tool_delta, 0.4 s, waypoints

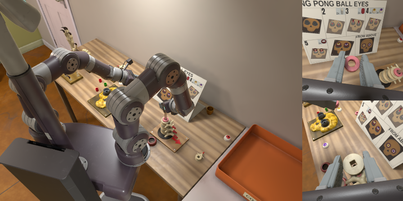R 35 832 791, -32 64 70, 91 2 41, 43. L -83 821 959, 75 58 32, 39 0 -92, 32. Base. Camera 1093, -3 71 70, 100 5 0

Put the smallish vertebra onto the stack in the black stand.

R492500507500500500496 L500500501500500500495 B500500500
